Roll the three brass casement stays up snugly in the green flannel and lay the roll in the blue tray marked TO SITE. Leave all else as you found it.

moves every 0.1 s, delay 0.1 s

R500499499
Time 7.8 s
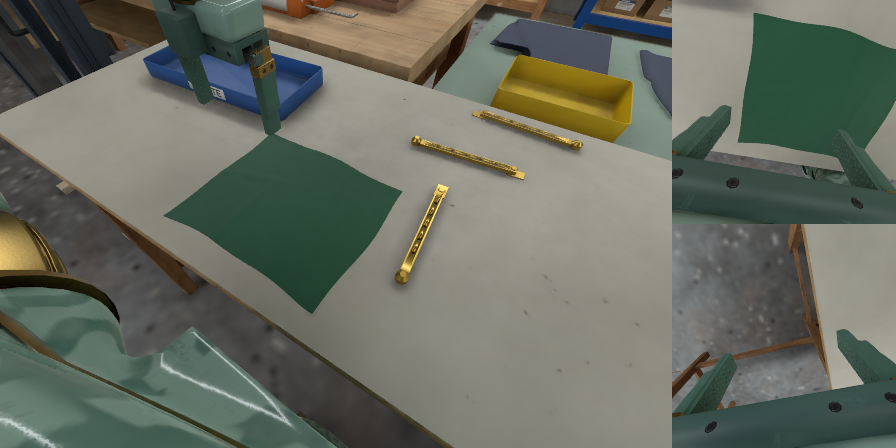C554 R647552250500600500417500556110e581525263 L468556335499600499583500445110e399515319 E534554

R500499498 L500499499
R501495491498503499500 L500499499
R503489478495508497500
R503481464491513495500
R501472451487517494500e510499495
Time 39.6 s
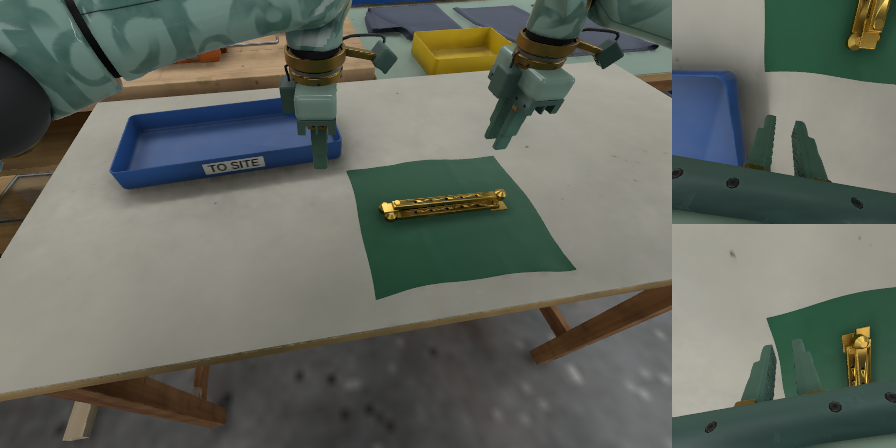C552 R568577353500600499515499401019e607526293 L496575340500600499504499400019e435525298 E495552

R500499500 L541503512501491499500
L525501507501494500500
hold
hold
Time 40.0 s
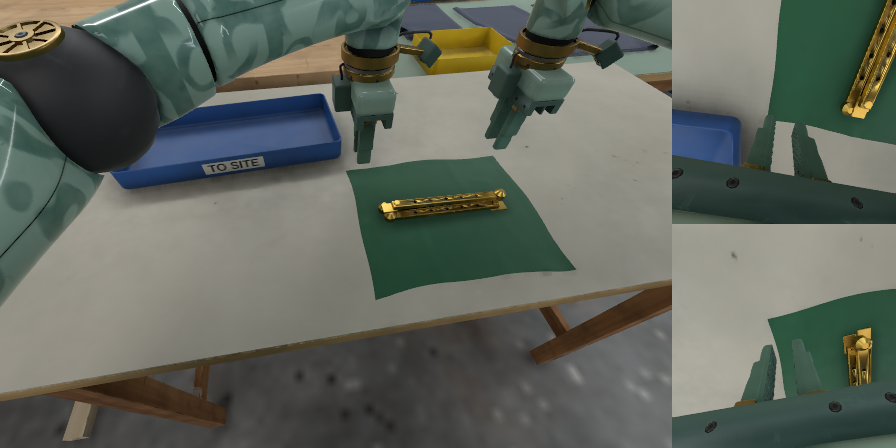C552 R568577353500600500515500401019e607526293 L510576345499600499514500401019e456526296 E495552

R499499499 L499500500
R500501499 L500502500
R502510499 L499510501
R503520499 L498519501
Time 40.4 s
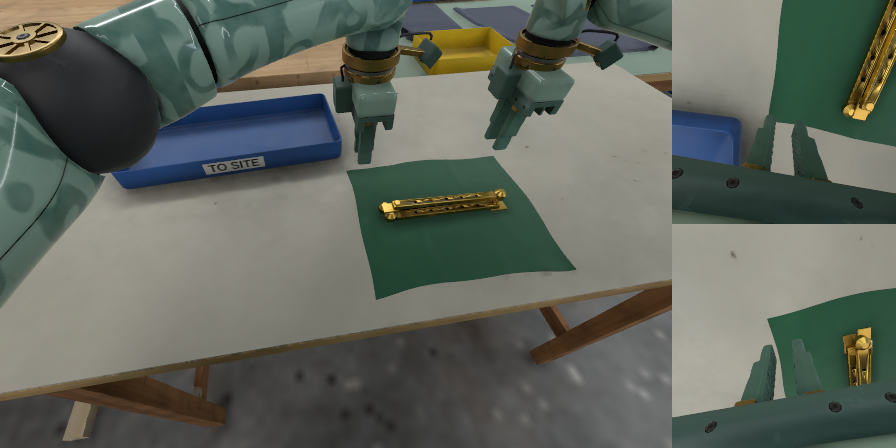C552 R568577353500600500515500401019e607526293 L510577345500600500514500401019e456526296 E495552

R502524499 L499523501
R501521499 L500521500
R500515499 L500515499
R500510500e500502500 L499510499
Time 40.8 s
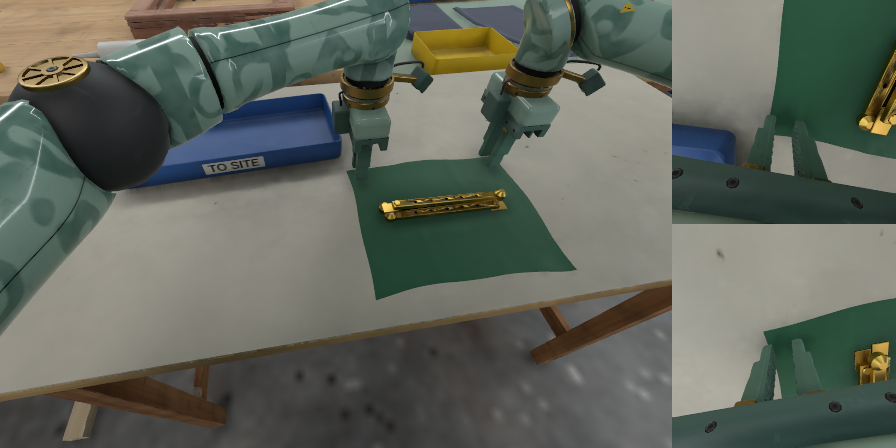C552 R569587353500600500515500401019e608531293 L509586345499600500514500401019e456531297 E495552

L500505500
hold
hold
L500501500
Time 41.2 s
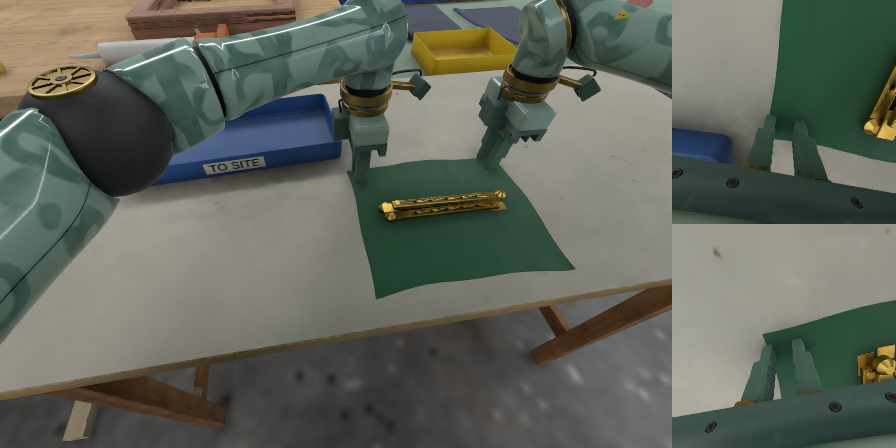C552 R569588354500600500515500401019e608531293 L509588346499600500514500401019e456533297 E495552

hold
R500504499 L500502500499500499500
R500504499500500500490 L500503500499500499490
R501504498500500500490 L501503498499500500490
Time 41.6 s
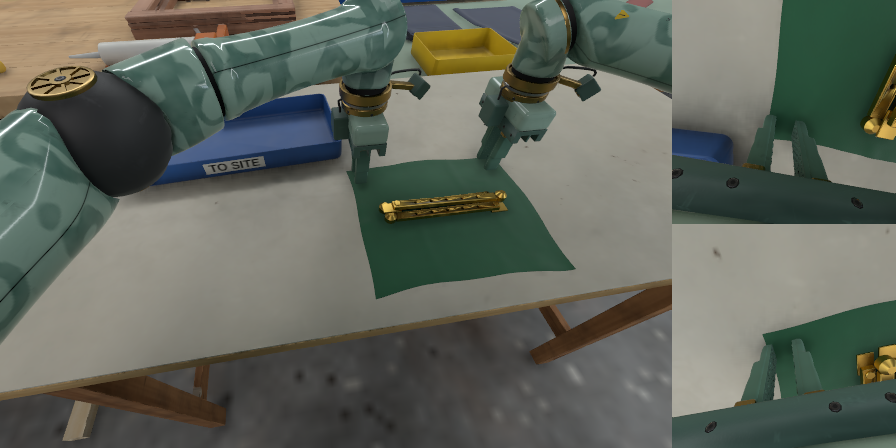C552 R569588354500600500515500401019e608531293 L509588346500600499514499401019e455533298 E495552

R501504496500500500495 L501503496499500500492
R501504496 L501503496499500500495
R501504496 L500503497
L500503498
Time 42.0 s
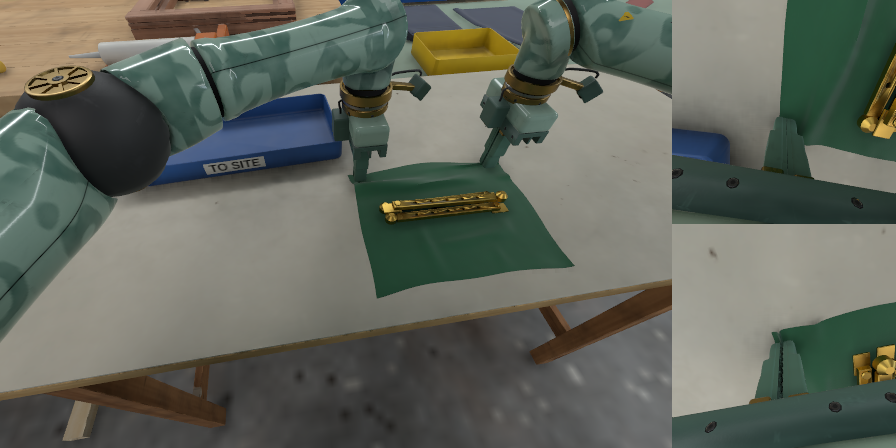C552 R569588353500600501515501401002e609531292 L509588345500600499514499401000e455533298 E495552

hold
hold
L501499499500500500512
L501496499500500500522
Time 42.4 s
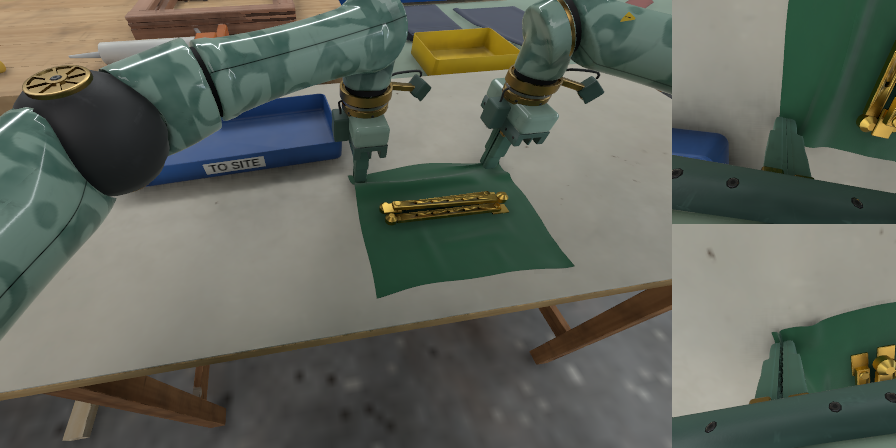C552 R569588352500600501515501401002e610531292 L509588344500600499515499401000e455533298 E495552

L500493500
L500492500
hold
L500498499
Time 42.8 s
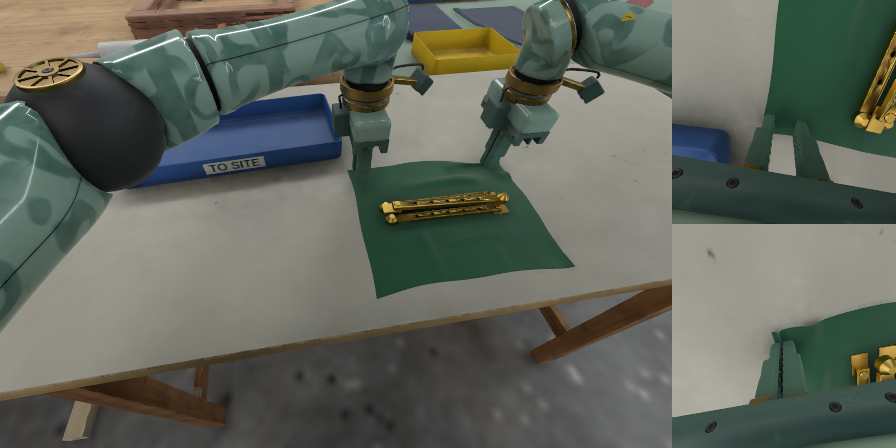C552 R569588352500600501515501401002e610531292 L509586344500600499515499401022e455532297 E495552

hold
L500499500
hold
L500502501
L500506502
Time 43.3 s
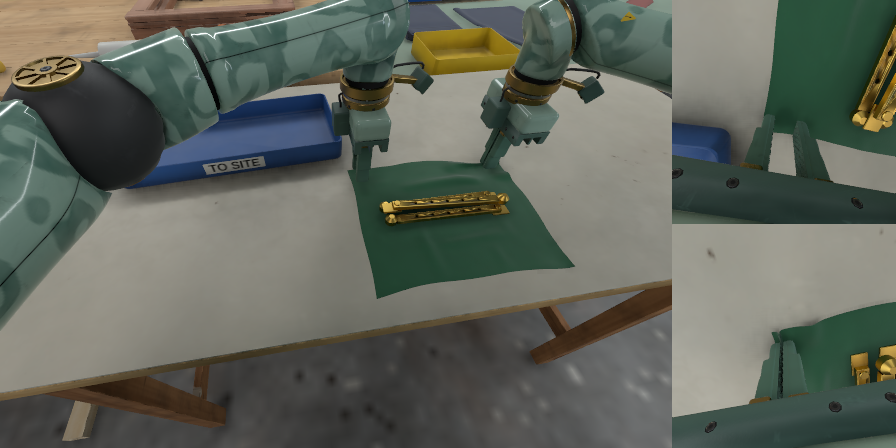C552 R569588352500600501515501401002e610531292 L509585344500600499515499401022e455531297 E495552

L500508502
L500508501
L500505500
hold
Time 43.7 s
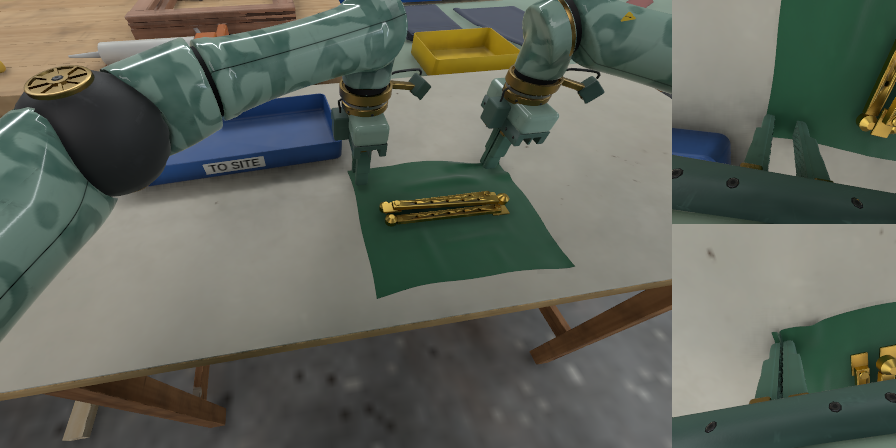C552 R569588352500600501515501401002e610531292 L509588345500600499514499401022e455533297 E495552

hold
L501504500
L501505499500500500490
L501505498500500500490
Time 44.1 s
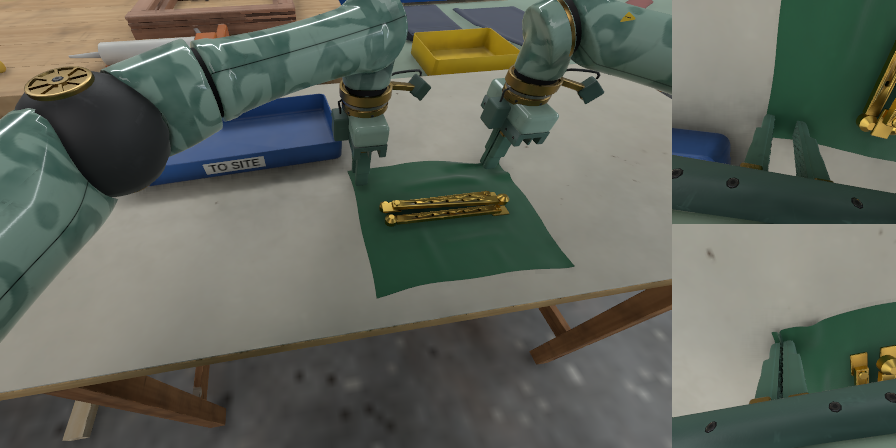C552 R569588352500600501515501401002e610531292 L509588345500600499514499401022e455533298 E495552

L501505496500500500492
L501505496500500500494
L500505497
L500505498499500500495
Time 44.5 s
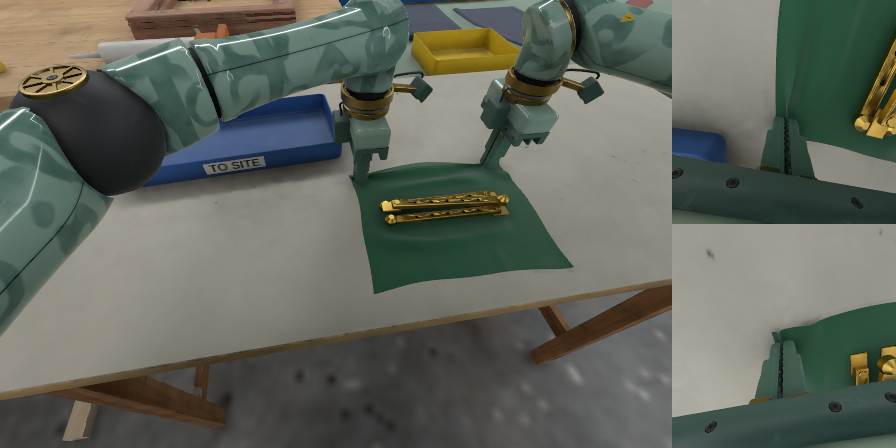C552 R569588352500600501515501401002e610531292 L509588344500600500514500401003e454533298 E495552

hold
hold
R502492494499500500497 L501492493
R504479488 L501479487
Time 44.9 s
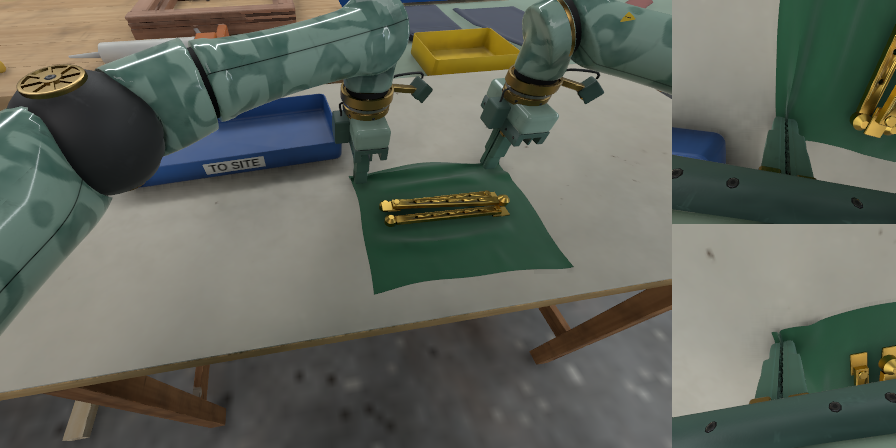C552 R569588352500600501515501401002e610531292 L509588343500600500514500401002e454533298 E495552

R504470480 L501470480500500500504
R504471473500500500504 L501471473
R506477468 L503477467
R506484465 L504485464
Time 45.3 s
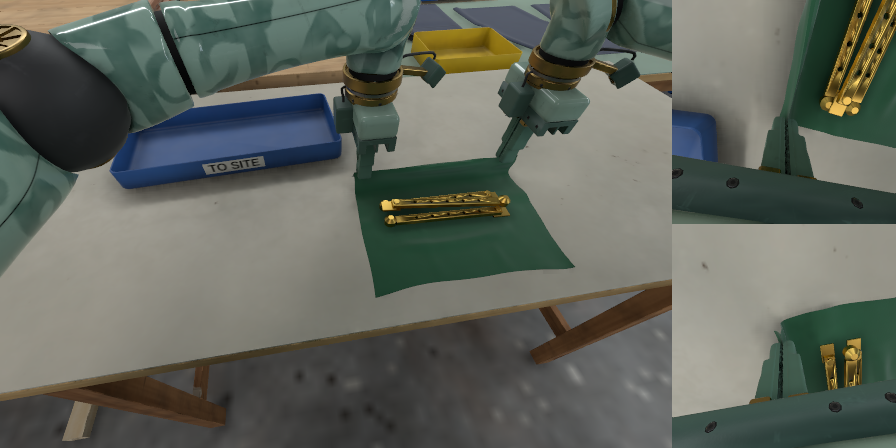C552 R571578344500600501515501401002e615527287 L510578336500600500514500401002e449526298 E495552

R506496463 L504496462
R505506465 L504507465
R505516473 L503515473
R504520481 L502520481
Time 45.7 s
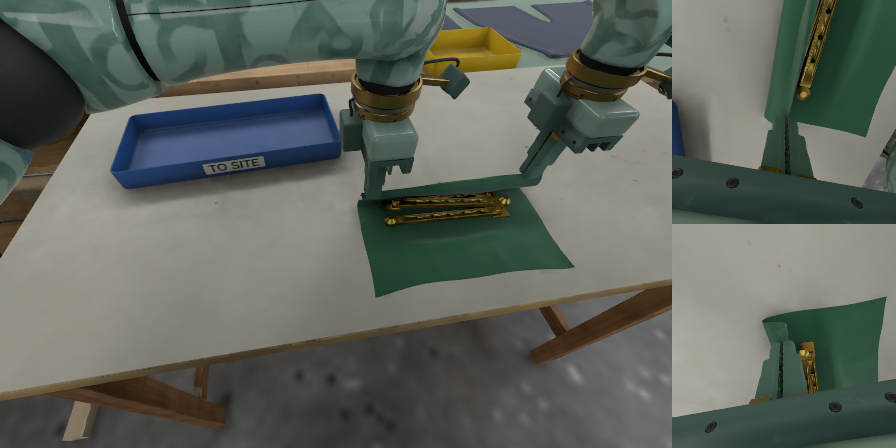C552 R573575330500600501515501401002e623527278 L512576321500600500514500401002e444522297 E495552

R502523488 L501523487
R502522491 L500522491
R502514495 L500514495
R501505498500500499513 L500505498500500500513
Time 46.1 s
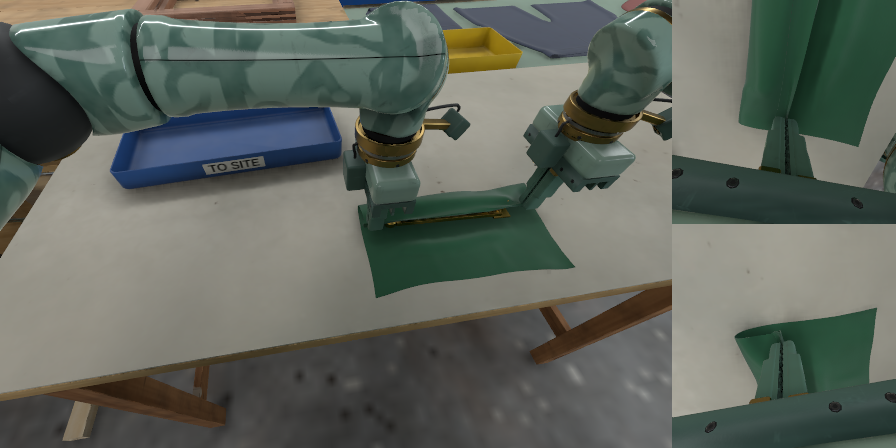C552 R574584324500600500515500401002e626531274 L513584315500600500514500401002e443526298 E495552

L499501499
hold
hold
R500498498 L500498498
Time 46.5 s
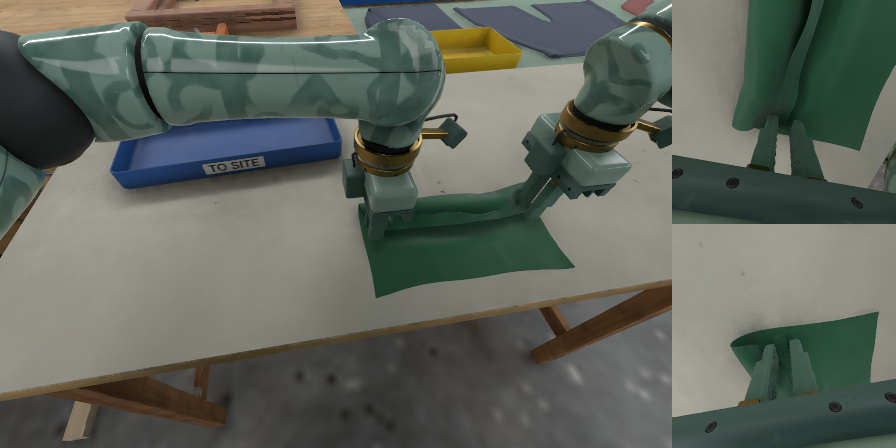C552 R574585323500600500515500401015e626532274 L513586314500600500514500401015e443527298 E495552

R501488491 L501488492
R502477482500500500503 L503477483500500500503
R504480467 L505480468
R505489455500500500504 L507490456500500501503
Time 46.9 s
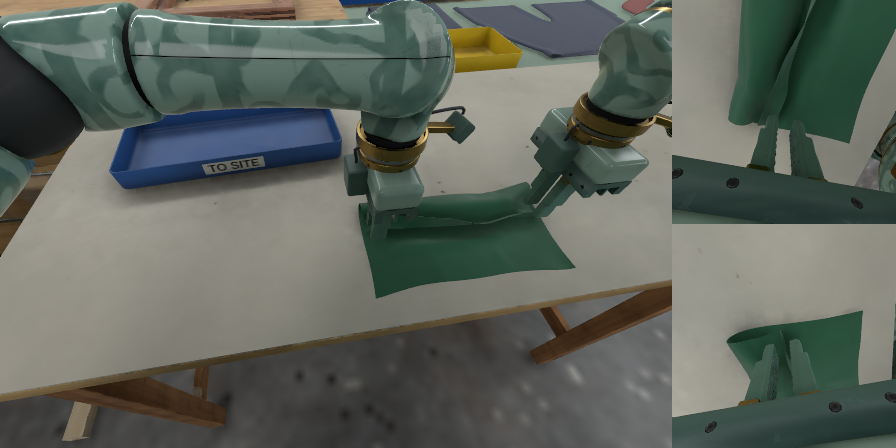C552 R574580319500600500515500401015e628530271 L514581311500600500515500401016e443523297 E495552

R506496454 L507496456
R505499461 L506498463
R502500477 L503500478
hold
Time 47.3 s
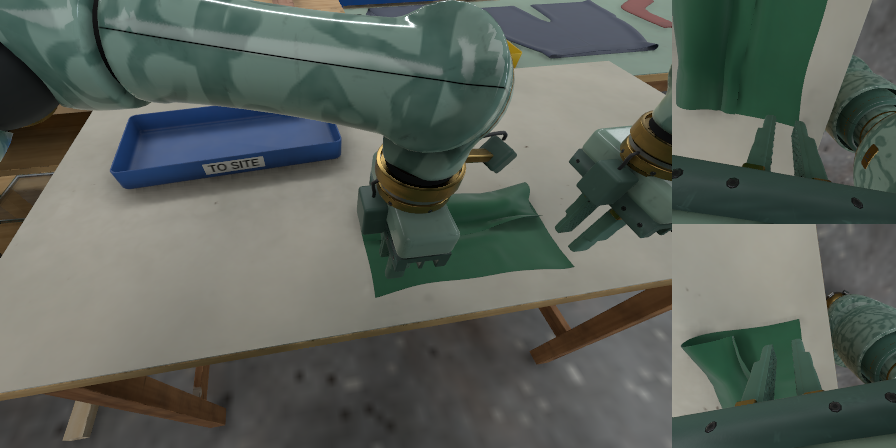C552 R577578302500600501515501401019e634531259 L517578294500600500515500401019e445517296 E495552

R500500499
hold
R500501499 L501501499
R498509502 L501509502
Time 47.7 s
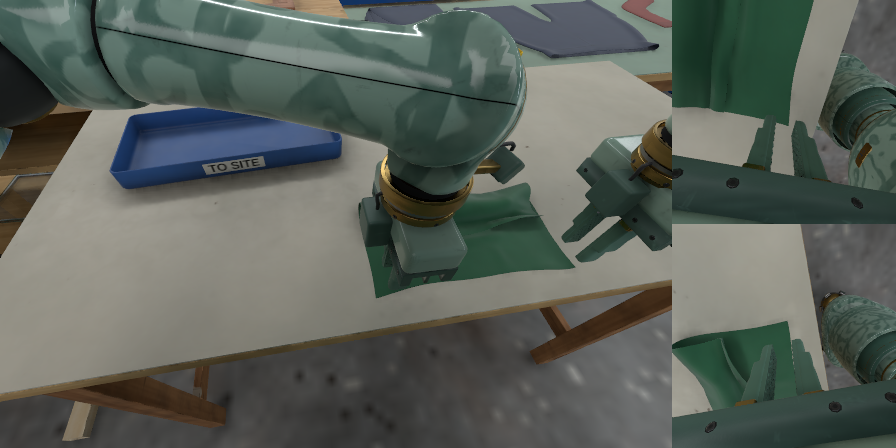C552 R577578300500600500515500401019e634532258 L517578292500600500515500401019e445516296 E495552

R496518504 L501517505
R497521504 L501520505
R499518501 L500518502
R500514499 L500514500
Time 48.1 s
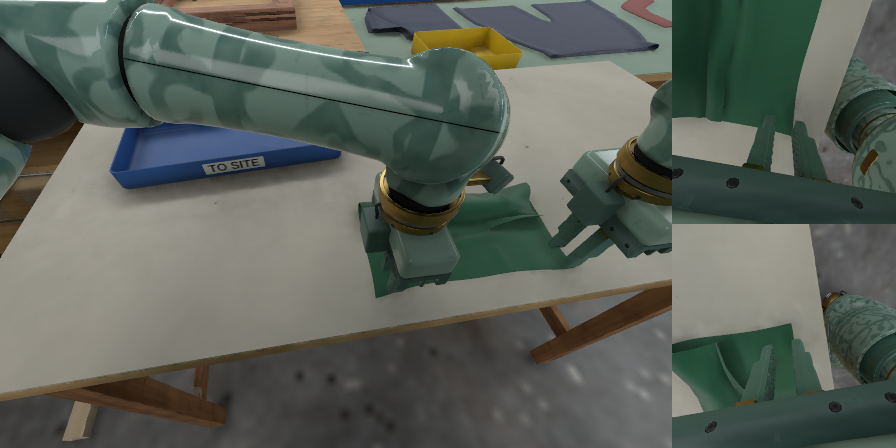C552 R576584301500600500515500401019e634533259 L517584294500600500515500401019e446520297 E495552

R499510499 L500510499
R499505500 L500506499
hold
hold
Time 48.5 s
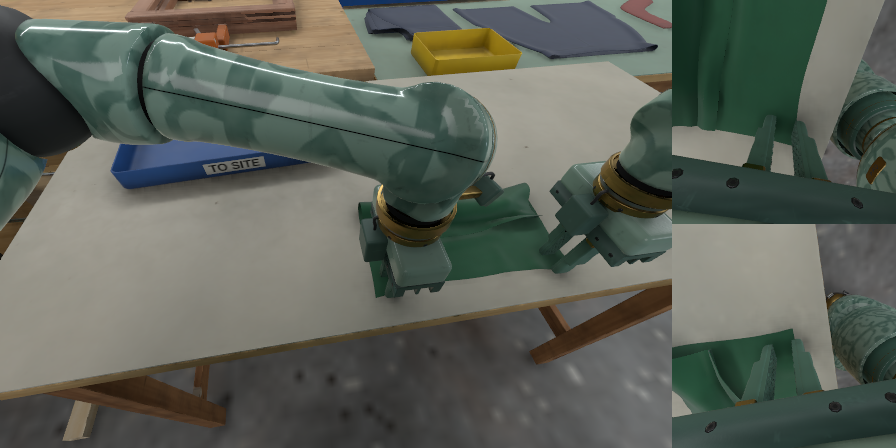C552 R576588302501600500515500401019e634534260 L518588294500600500515500401019e446523298 E495552

hold
R500504500499500500491 L500504500499500500490
R500504502499500500491 L499504502499500500490
R500504504500500501492 L499504504500500500493
R500504504500500501495 L499504504
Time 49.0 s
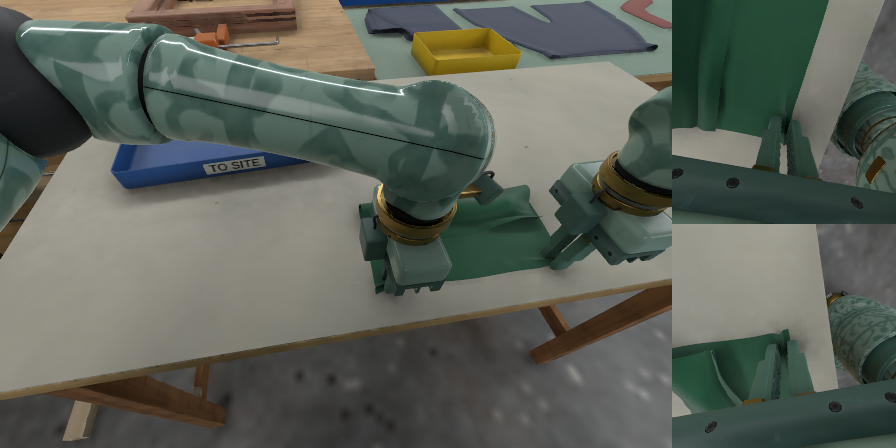C552 R576587302501600499515499401010e634534260 L518588295500600499515499401008e446524298 E495552

R500504503500500500500e499497502 L499504504500500500495
hold
hold
hold
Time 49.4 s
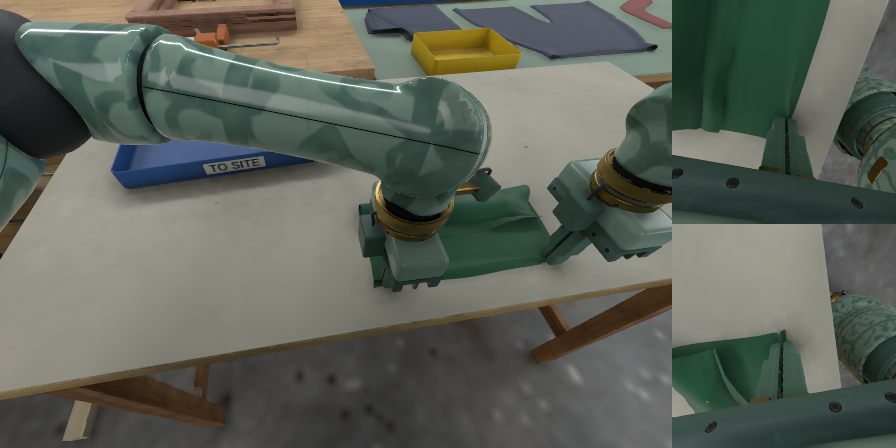C552 R575587303500600499515499401002e634533261 L517588295500600499514499401002e446524298 E495552

hold
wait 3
R500491507500500500497 L498491507
R499479513 L497479513
R498471517 L496471517
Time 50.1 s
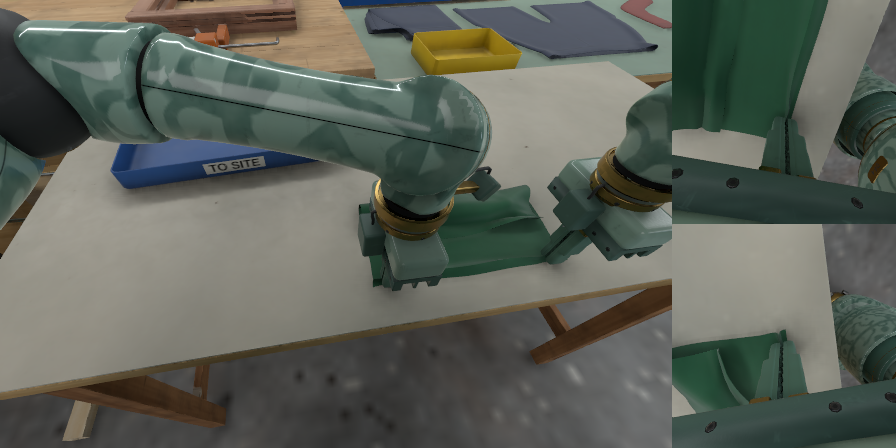C552 R575586304500600499515499401002e633533261 L517586296500600500514500401002e445523298 E495552

R497470520 L496471520
R496472527 L495473527
R495476534 L495476533
R495483537 L494482537
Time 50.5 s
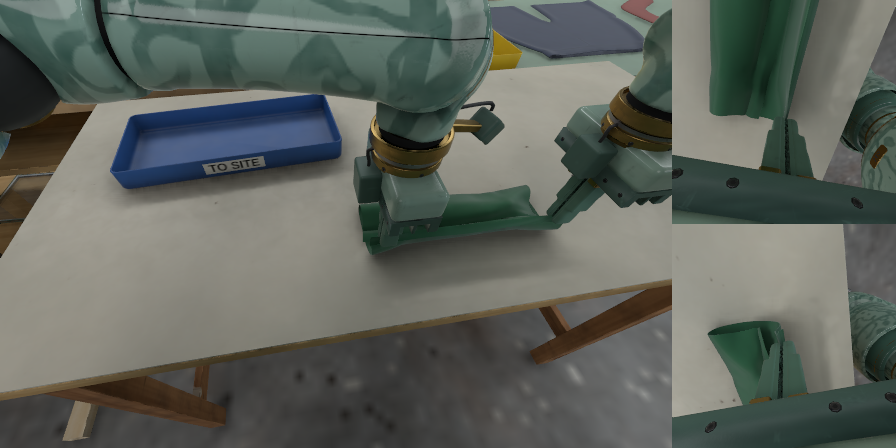C552 R574574313500600499515499401002e629528268 L515575305500600499514499401002e444517296 E495552

R495489538 L495489539
R495499538 L495499538
R495509536 L495509536
R496516530 L496516530
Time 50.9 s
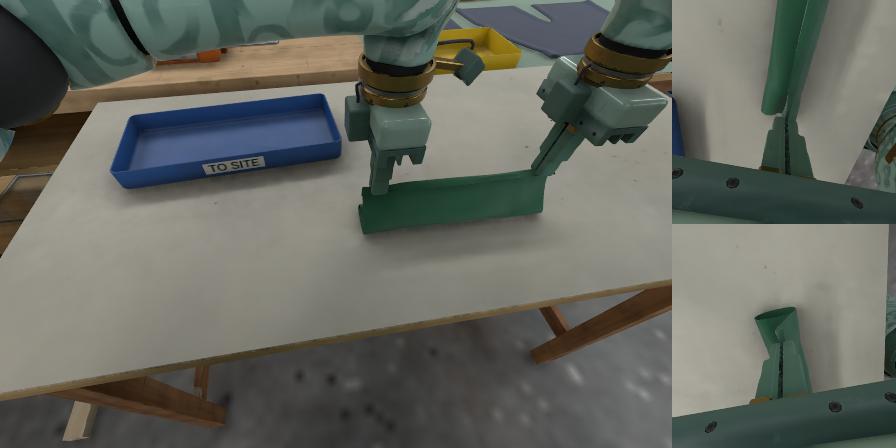C552 R572570329500600498515499401002e622525279 L513570321500600498515498401002e446517296 E495552

R497519523e489504513 L497520522
R498521515 L498521515
R498522510 L498522511
R499523508 L499523508
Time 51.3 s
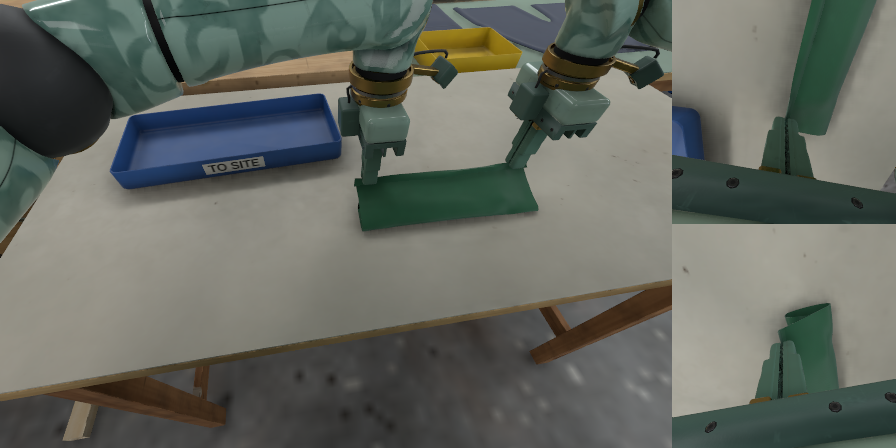C552 R570577339500600499515499401002e617527285 L511578332500600499515499401002e448524297 E495552

R499521507 L499521506
R500513503 L499513503
R500504500500500500512 L500504501501500500512
hold
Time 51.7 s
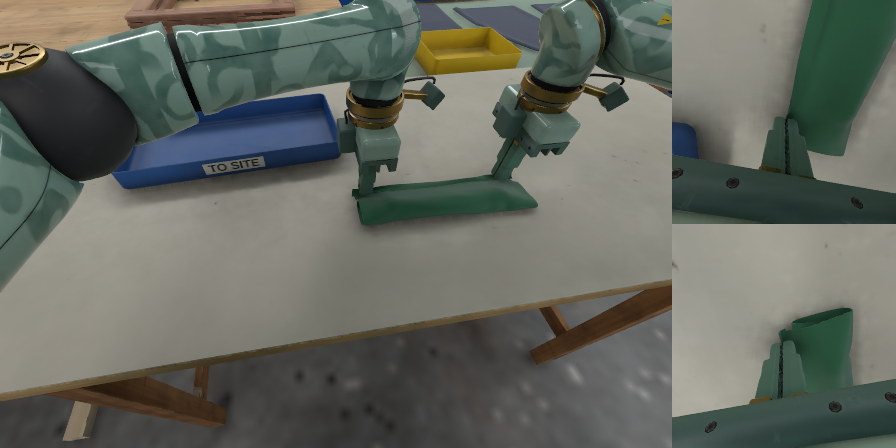C552 R570586342500600499515499401002e615531286 L511586334500600499514499401002e449530298 E495552

hold
hold
R500497500 L499497499
R500485502 L499485501
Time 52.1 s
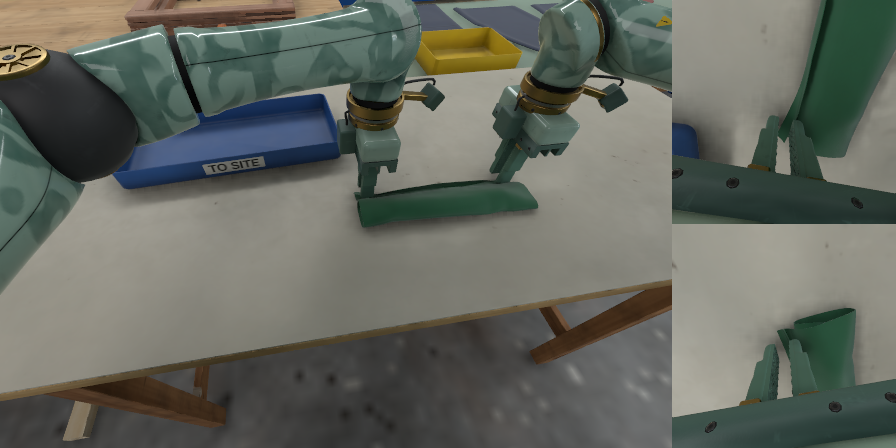C552 R570586342500600499515499401014e615531287 L511586335500600500514500401014e449530298 E495552

R500473501501500500527 L499474501500500499527
R501473490 L501474490
R502481478500500500522 L501481478500500500540
R504490474 L502489473500500501522
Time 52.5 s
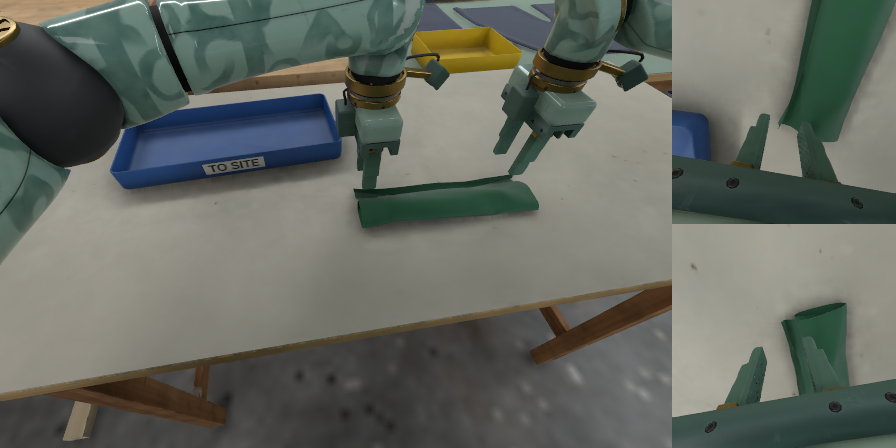C552 R570577341500600500515500401041e616527286 L511578334501600500515500401040e448525297 E495552

R503495475500500500500 L502495475
R502499484 L501499484
hold
hold
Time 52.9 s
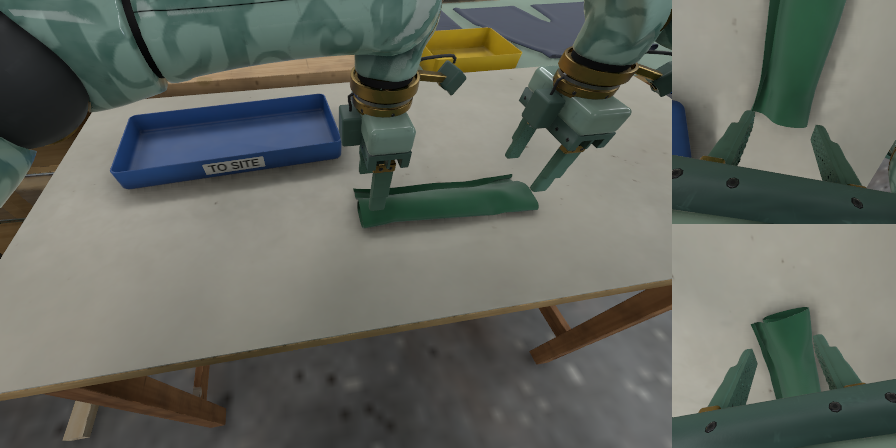C552 R571575332500600500515500401062e621527280 L512575325500600500515500401062e445521297 E495552

hold
R500510495 L501510496
R500521492 L502521494
R500526494 L502526496
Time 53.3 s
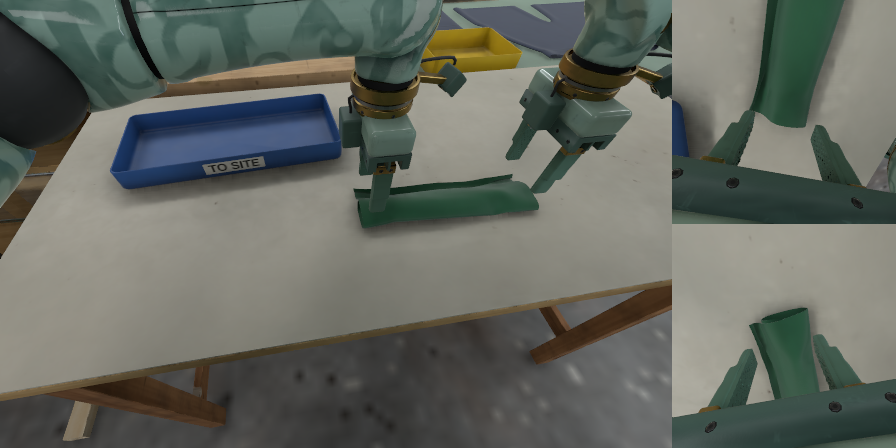C552 R571576332500600500515500401062e621527280 L512576324500600500515500401062e445522297 E495552

R500523498 L501523498
R500517499 L500517499
R500510499 L499510500
L499505500
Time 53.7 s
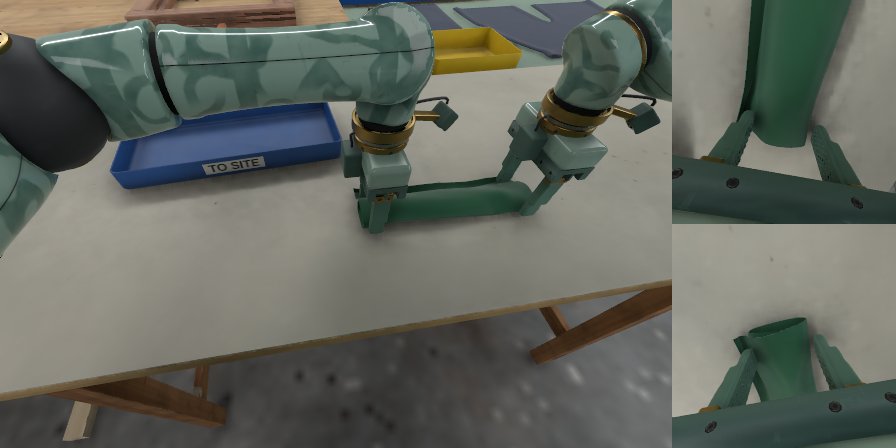C552 R572586330500600500515500401062e622532279 L513586323500600500515500401062e445528298 E495552

R500501499500500500460 L500501499500500500460
R500500500500500500460 L500499499500500500460
R501500500500500500460 L499499499500500500490
R501499500500500500490 L498500500500500500490
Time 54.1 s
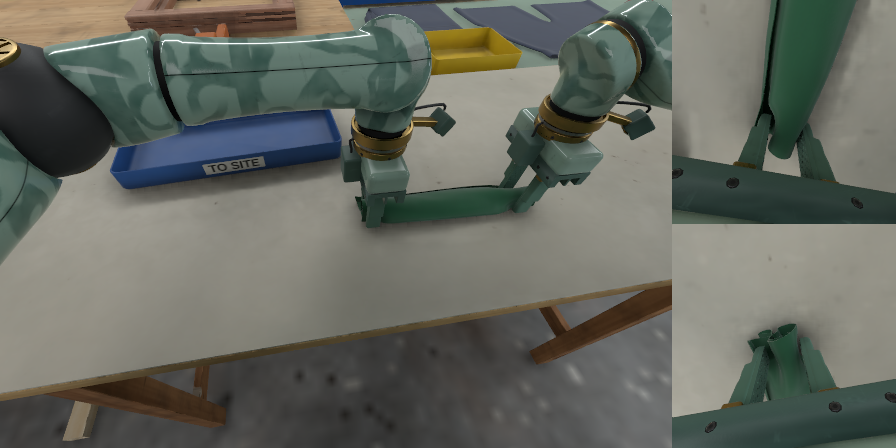C552 R572587330500600500515500401023e623532279 L512588323500600500515500401023e445529298 E495552

R501499499500500500495 L498500500500500500490
R501499499500500500494 L499499499500500500492
L500499499500500500490
R500500500 L500499499500500500495
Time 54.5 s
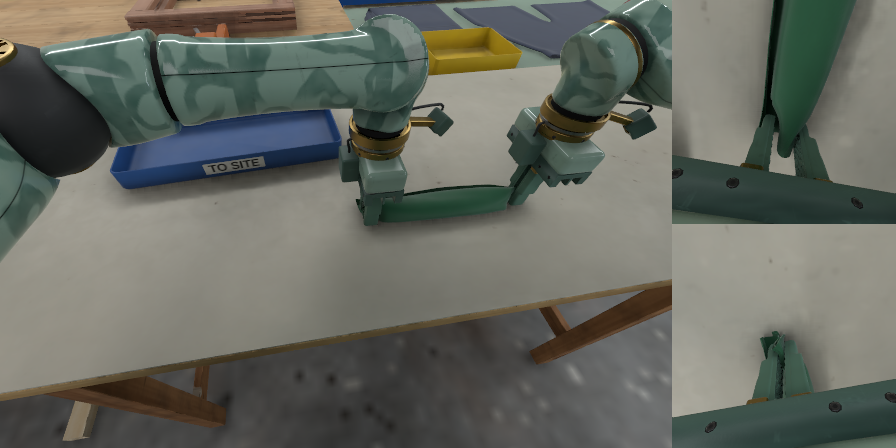C552 R572587330500600500515500401005e623532279 L512588323500600499515499401008e444529298 E495552

L500500500500500500494
hold
hold
hold
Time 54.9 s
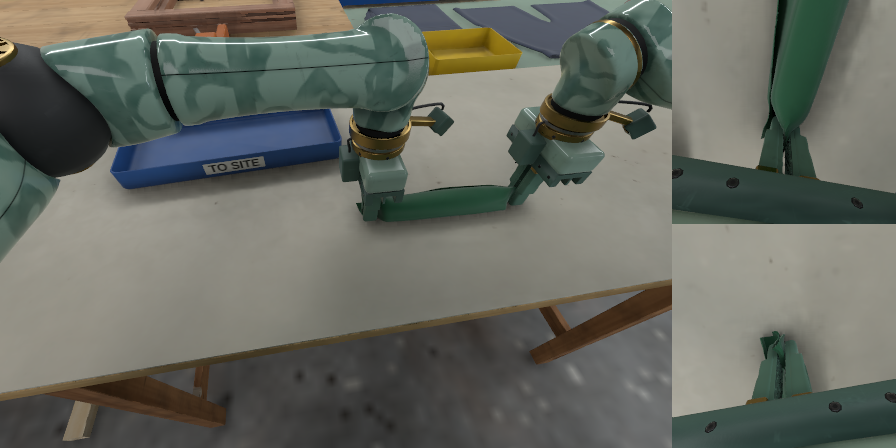C552 R572587330500600500515500401006e623532279 L512588323500600499515499401005e444529298 E495552

hold
hold
hold
L499500500
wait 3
R500500500500500500497 L500500499500500500497
hold
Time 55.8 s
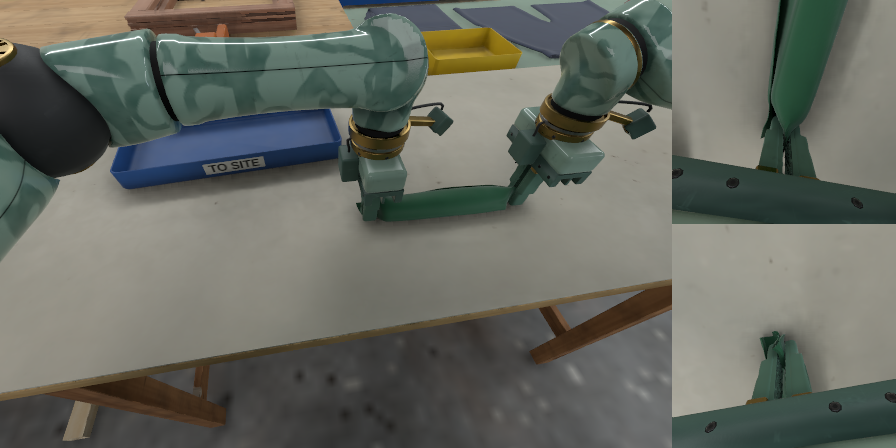C552 R572587330500600500515500401004e623532279 L512588323500600499515499401005e444529298 E495552

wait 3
R501500499500500500504
L499500500500500500504
hold
R500500500
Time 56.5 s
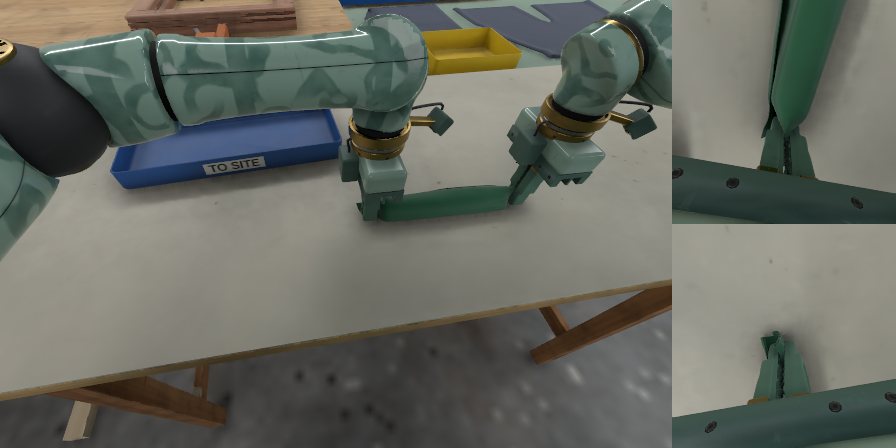C552 R572587330499600499515500401004e623532279 L512588323500600500515500401004e444529298 E495552

hold
R500492499500501499490 L500492499500500500490
R500477499 L501478499
R496466501 L498467500
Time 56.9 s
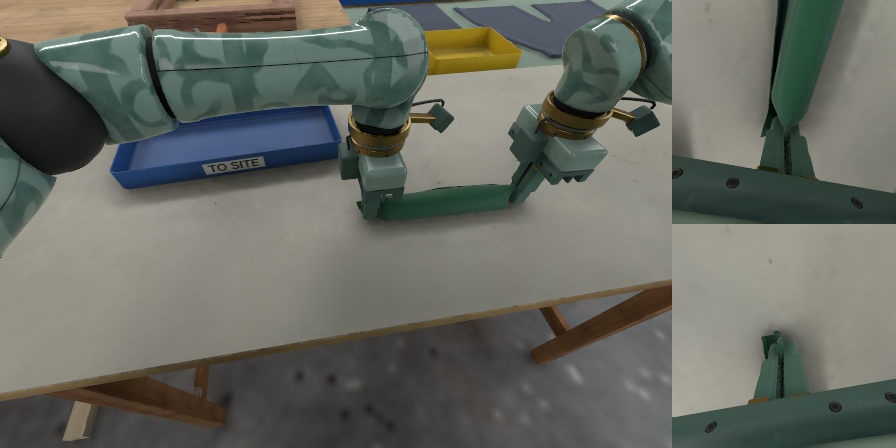C552 R572585330500600499514499401004e623532279 L512585323500600499515499401004e444528298 E495552

R491462502 L494462502
R480468507501499500500 L482468507501499501500
R465479514503498501500e478487522 L466479512503499501500
R454490520504498501500e470490528 L455490516504498501500
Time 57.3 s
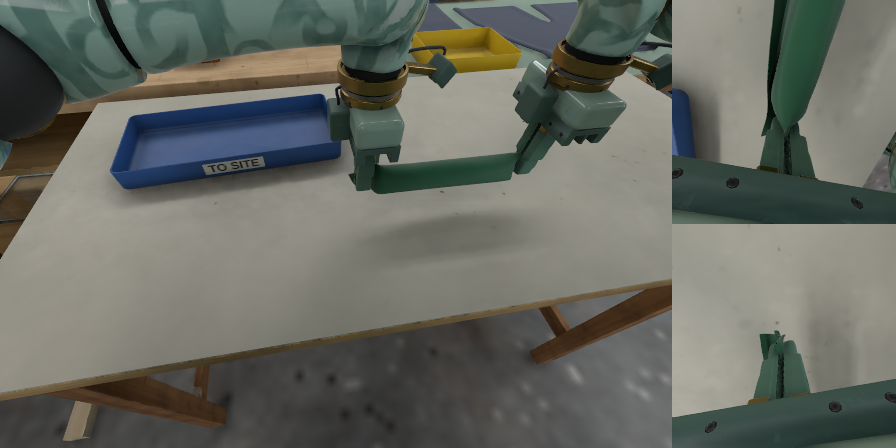C552 R566571333500600500515500401004e619526282 L507572325500600501515501401004e442520297 E495552

R449496522504498501500 L450495519504498501500
R450498521505498501500 L451497518504498501500
R451499521505498501500 L452498518504498501500
R450499522505498501500 L451498518504498501500
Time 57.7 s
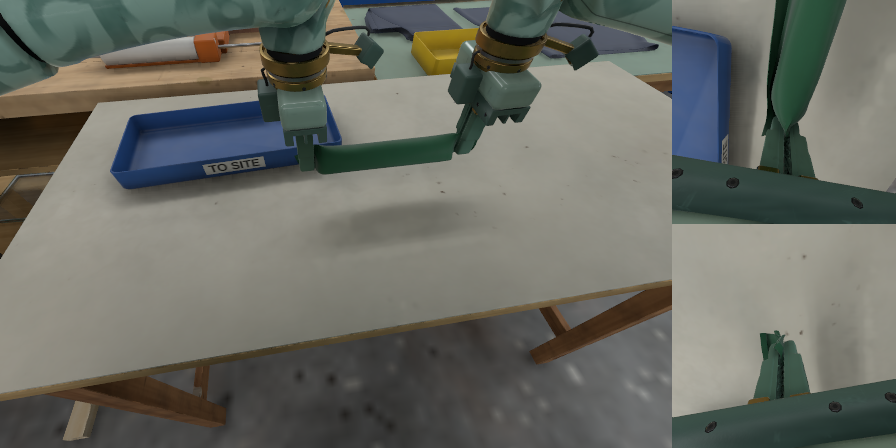C552 R545570342499600506518506402004e605523294 L486571333499600507518507402004e425519295 E495552

R449499522505498502500 L450499518504498501500
R449499522505498502500 L451499518504498501500
R449498522505498501500 L451498518505498501500
R450498522505498501500 L451498518505498501500
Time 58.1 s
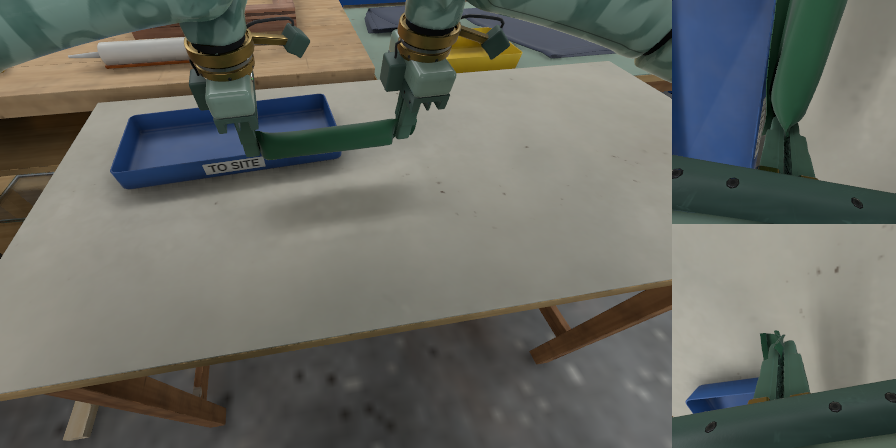C552 R524570351498599511521512403004e587523304 L465571341497599512521512403004e411522291 E495552

R450499522506498501500 L451498518505498501500
R450499522506498502500 L451498519505498501500
R450499522505498502500 L451498519505498501500
R451498521505498501500 L453498517504498501500
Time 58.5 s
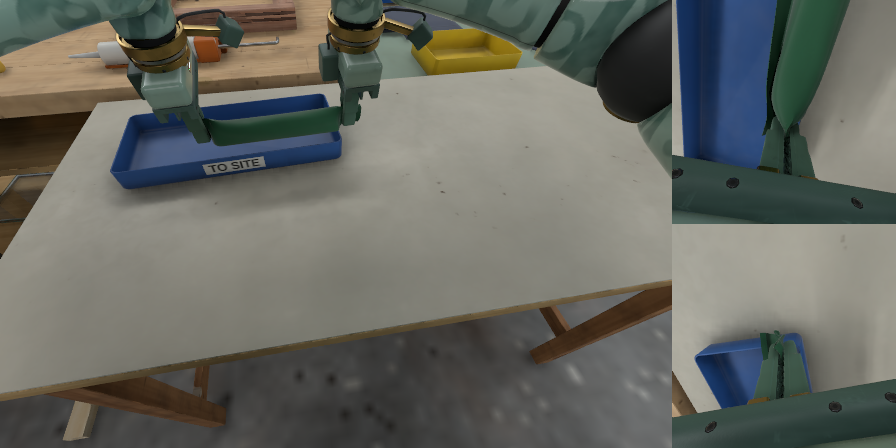C552 R502570361496598517523518404004e565523308 L444571349496598518523519405004e400525286 E495552

R455498519505499501500 L457499515504499501500
R468498514504499501500 L469498511503499501500
R486498507 L486498505502499500500
R498499502
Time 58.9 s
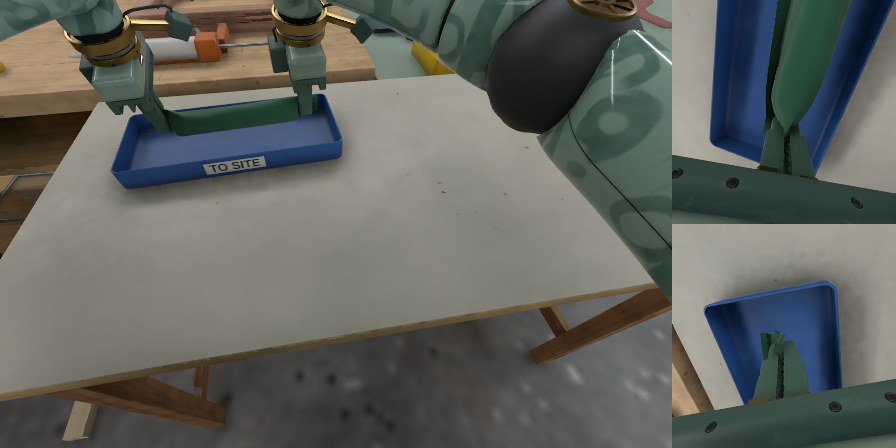C552 R486570368495598522525522406004e542524306 L428571355495597522524523406004e394528282 E495552

hold
R501498499501500500500 L500498499
R500498499
hold
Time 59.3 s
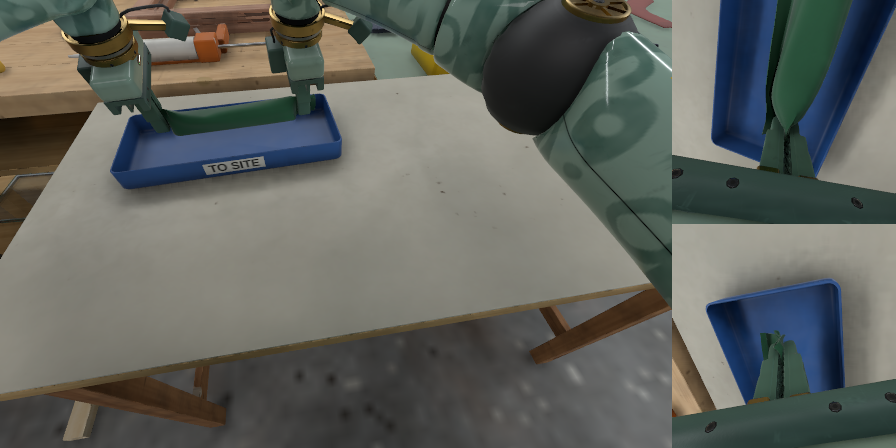C552 R486570368495597523525523406004e541524305 L428571355495597523525523406004e393528282 E495552

hold
L501498499
R501498499 L502497499
hold
L501498498
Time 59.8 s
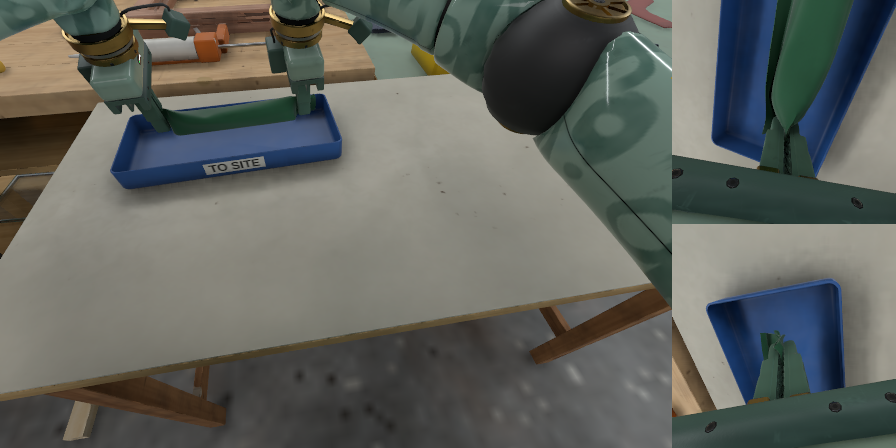C552 R486570368495597523525523406004e541524305 L428571355495597523525523406004e393528282 E495552

hold
hold
hold
R501508502501500501500 L501507502502500500500
R501517505502500501500 L501517505
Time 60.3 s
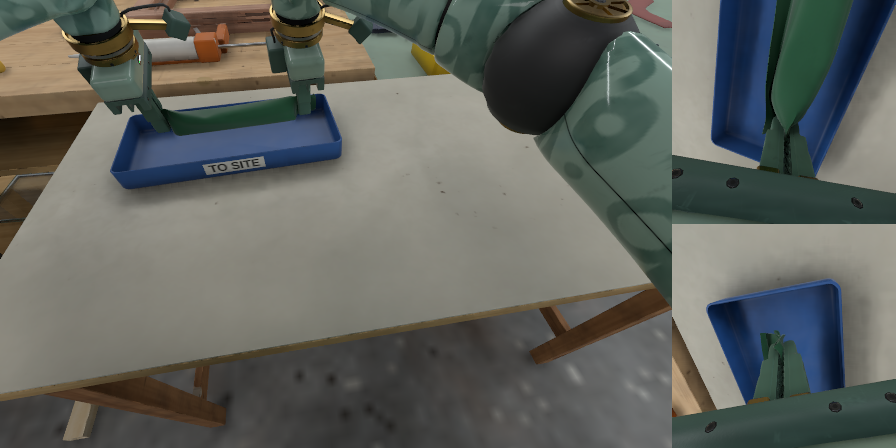C552 R486570368495597523525523406004e541524305 L428571355495597523525523406004e393528282 E495552

R502522507503500501500 L502522507502500501500
R502521507503500501500 L502521507503500501500
R501521505503500501500 L502520506503500500500
R501518505 L501518505503500500500
